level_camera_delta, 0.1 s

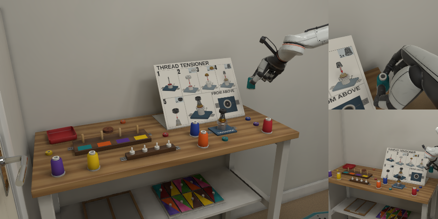R 419 359 1354, -53 83 20, 35 0 94, 17, tips 24 40 154, 24 92 156, 9 64 89, -14 60 79, -31 59 72. Base. Camera 1378, -1 34 94, 100 2 0

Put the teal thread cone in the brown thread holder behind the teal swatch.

R503480490500515500485t500509497i501491496m500500500r499501499l501499501 B500500500
